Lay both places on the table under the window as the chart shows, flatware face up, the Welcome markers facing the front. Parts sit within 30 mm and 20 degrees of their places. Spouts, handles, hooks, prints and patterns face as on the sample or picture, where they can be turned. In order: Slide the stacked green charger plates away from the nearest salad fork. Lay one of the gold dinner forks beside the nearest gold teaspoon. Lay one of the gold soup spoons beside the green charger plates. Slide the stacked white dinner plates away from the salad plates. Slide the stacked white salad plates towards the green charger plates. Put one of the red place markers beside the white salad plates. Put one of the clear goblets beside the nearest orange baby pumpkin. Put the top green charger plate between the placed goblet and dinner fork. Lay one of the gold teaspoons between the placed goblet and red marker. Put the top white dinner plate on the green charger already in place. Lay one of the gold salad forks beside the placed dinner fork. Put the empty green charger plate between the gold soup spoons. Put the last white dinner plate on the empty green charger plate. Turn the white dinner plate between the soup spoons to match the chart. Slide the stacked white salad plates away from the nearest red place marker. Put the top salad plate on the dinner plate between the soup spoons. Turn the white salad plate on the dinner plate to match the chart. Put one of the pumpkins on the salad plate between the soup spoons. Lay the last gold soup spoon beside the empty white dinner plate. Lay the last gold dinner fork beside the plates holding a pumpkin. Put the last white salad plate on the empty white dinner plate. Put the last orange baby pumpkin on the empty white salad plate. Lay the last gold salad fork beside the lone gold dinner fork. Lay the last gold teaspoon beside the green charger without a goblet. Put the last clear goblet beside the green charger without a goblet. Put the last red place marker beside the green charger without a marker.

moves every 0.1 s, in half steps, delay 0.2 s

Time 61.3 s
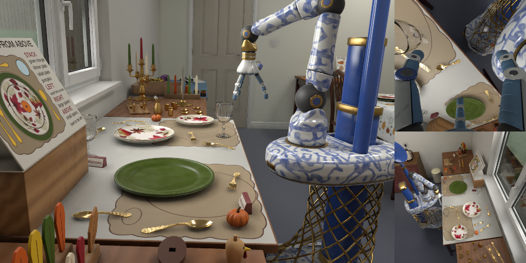C515 R551556632499600500531500405142t500418647i571541647m429541647e615468590

hold
R500496500
R500484500e500484500
R500468500e500466500
R500454500e500456500
R500446500e503456500
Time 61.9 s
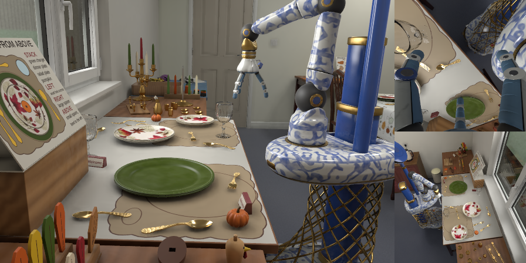C515 R551553632499600500531500405142t500418647i571541647m429541647e616465590

R500446500e503456500
R500454500e500456500
R500456500e500456500
R500456500e500456500
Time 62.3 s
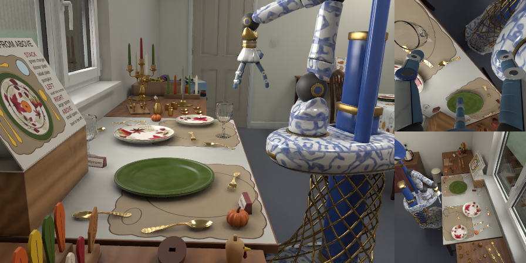C515 R551542632499600500531500405142t500418647i571541647m429541647e616456590

R500458500e500456500
R500458500e499456502
R500460500e497456500
R500468500e493456500
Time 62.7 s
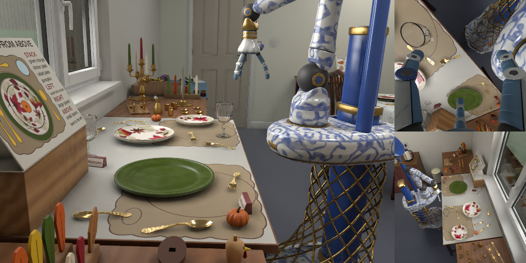C515 R551533632499600500531500405142t500418647i571541647m429541647e616447590

R500484500e496472499
hold
hold
hold
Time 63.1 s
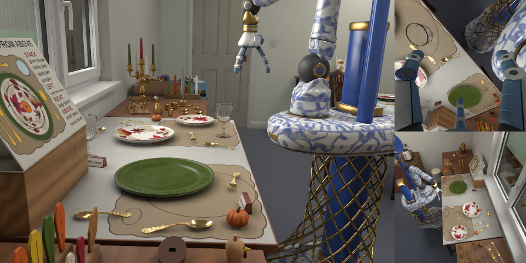C515 R551529632499600500531500405142t500418647i571541647m429541647e615441590

hold
R486510485500502500500
R470522466499506502500
R454534444498510503500
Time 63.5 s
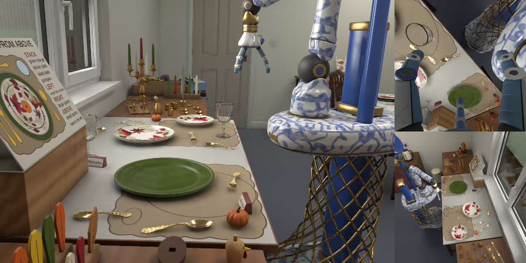C515 R549530630499600500530500405142t500418647i571541647m429541647e615441590

R443544432498514503500
R440550422496514502500
R439554417495514504500
R442556416496514505500
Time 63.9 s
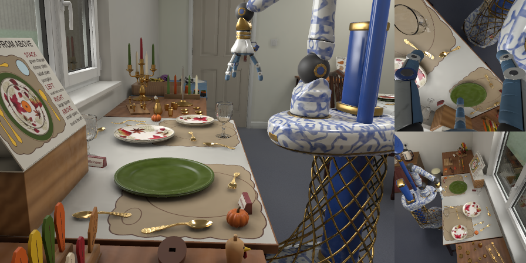C515 R539538618498600498522499402142t500418647i571541647m429541647e606440589

R445558416496514505500
R448558415496512505500
R449558414496512505500
R454560413496514505500
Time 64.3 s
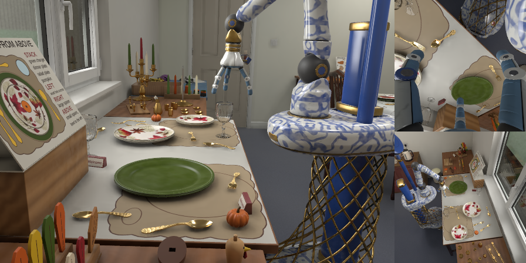C515 R526552598495600497512497401142t500418647i571541647m429541647e593441585

R457562412496514505500
R459564414496512505500
R460564412498512506500
R463564411498512506500
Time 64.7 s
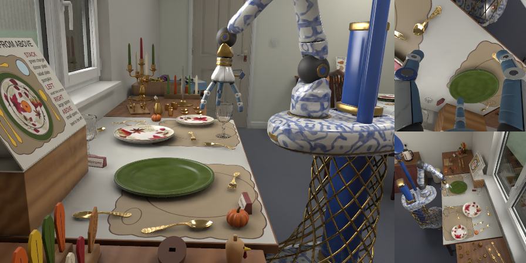C515 R518563582493600496503496400142t500418647i571541647m429541647e579444577

R466566411496512505500
R468568411496512505500
R473568411496512505500
R476566414496512505500
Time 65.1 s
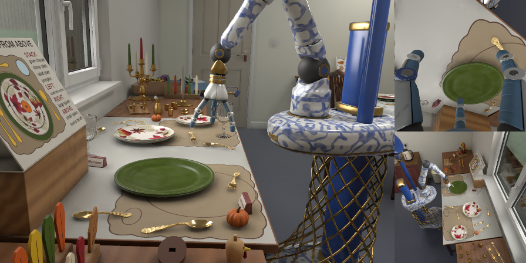C515 R510579562490599495494495400142t500418647i571541647m429541647e566451567

R479562420496510505500
R483550438499508504500
R490536456498506503500
R495518476
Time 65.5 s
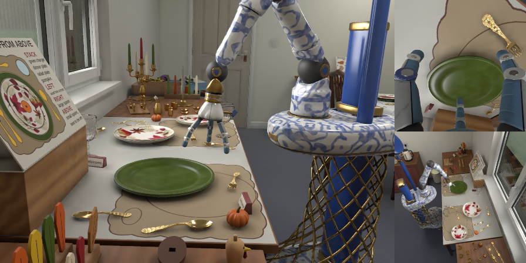C515 R506590548488599495488494401142t500418647i571541647m429541647e557459556

R497506493499502502500
hold
hold
R501520488500502500500
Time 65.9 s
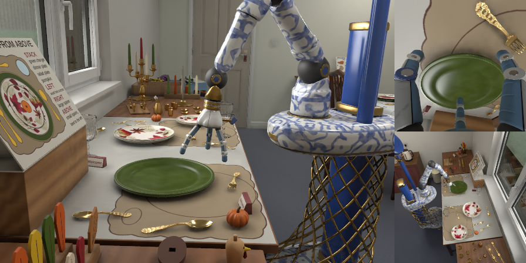C515 R505592545487599495486493401142t500418647i571541647m429541647e555461554

R502540480
R501550481500502500500
R500548493
R494538498
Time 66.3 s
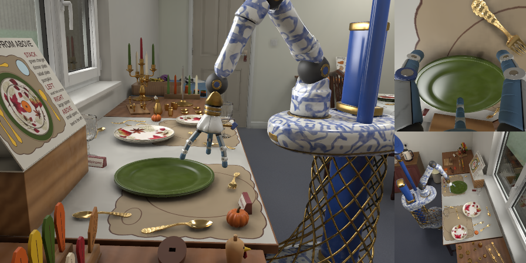C515 R506600542487599495484493401142t500418647i571541647m429541647e552466551

R488526496
R482514494
R474504491e495514486
R459500485
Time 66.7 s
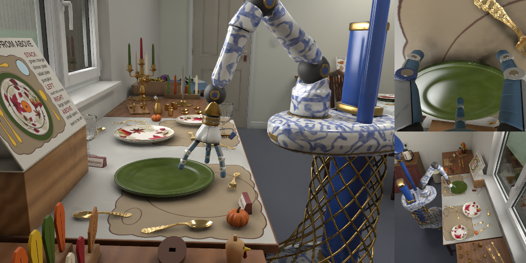C515 R503605541487599495484493401142t500418647i571541647m429541647e547471551

R445498477
R435500478
R427500475
R428500473t500503501i496500501
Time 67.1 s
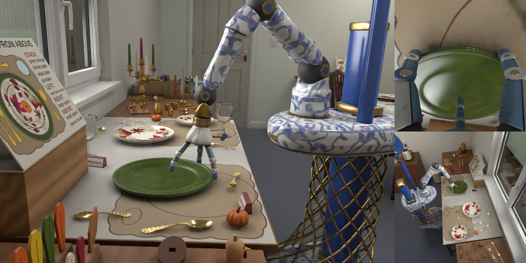C515 R491605537488599495484493401142t500416646i574541645m429541647e545476547

R432500475
R444502479i495500502
R457502484t500503501
R477500491i495499502
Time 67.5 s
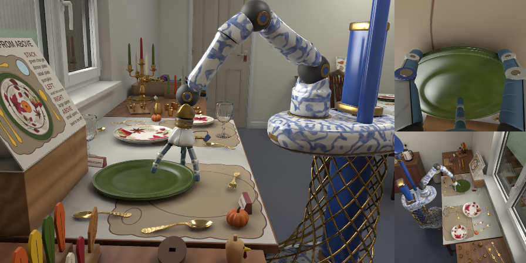C515 R479605532488599495484493401142t500417646i573542646m429541647e541483544

hold
Rt500503501i495498502
hold
R500498500t500502501i497498501m502499500
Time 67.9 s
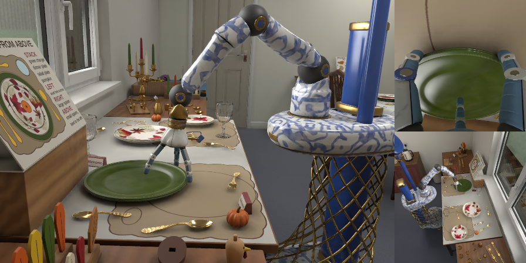C515 R477605531487599495484493401142t500418646i572542646m429541647e540485543

R505488504t500501501i499499501m507496500
R511472505m510494500
R511442513500502500500m509495500e528458503
R508424523500506500500t500499500m509495500
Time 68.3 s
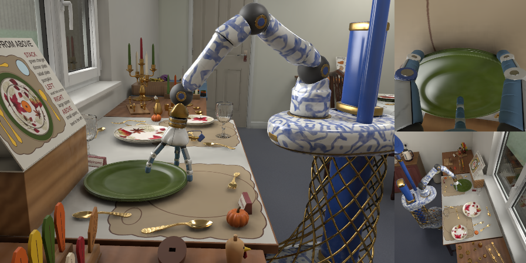C515 R478603532487599495484493401142t500419647i571541647m436537647e542482544

R506434554501516498500m509495500
R508456587502524497500m509495500
R510474606501528496500m509495500
R511480611501530496500m509495500
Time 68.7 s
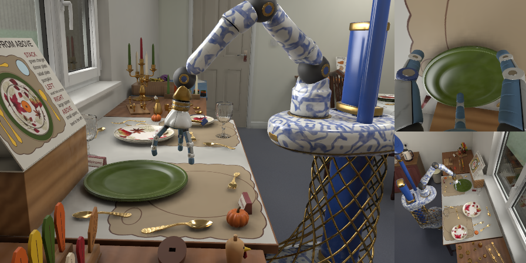C515 R480589545487599497472493404133t500418647i571541647m449530647e547473548

R511484611501530496500m509494500
R512488613501530496500m510494500e496486536
R511488614501532496500m510494500
R511490611501532496500m510494500
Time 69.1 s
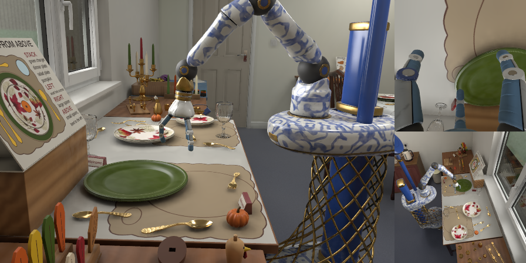C515 R482586569489599499452494413124t500418647i571541647m460523647e546468558

R511492611501530496500t500500499m511494499
R511494614501530496500m511494499
R512496613501530496500m511494500
R511498611500530497500t500508502i494496502m505497499
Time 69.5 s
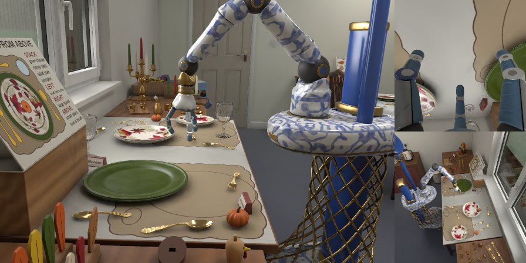C515 R484585589492600501435495424116t500418647i571541647m471517646e544467567

R511500611500530497500t500522504i476486505m516491493e481514540
R511502614500530497500t500508500i497498499m503498500e478518541
R511504611501530496500t500506498i499499497m501500502e478522548
R511506611500530497500t500506497i500500496e479524554
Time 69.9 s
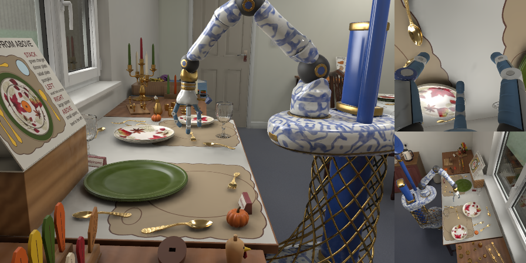C515 R487585613495600501420496440085t500434649i557533651m483510643e540469577

R511508611500532497500t500513499i494497498
R511508611500530497500t500516499i492495499
R511510614500530497500t500515500i490494500
R512512613498530499500t500512500i490494500
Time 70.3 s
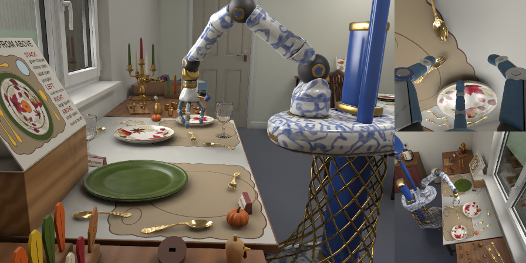C515 R489586636498600501409498459079t500445647i555532647m480512647e535475589

R510514606498530499500t500512500i489494500
R508514595498526499500t500512500i490494500
R507512576500520500500t500512500i490494500
R507508555500514500500t500512500i490494500
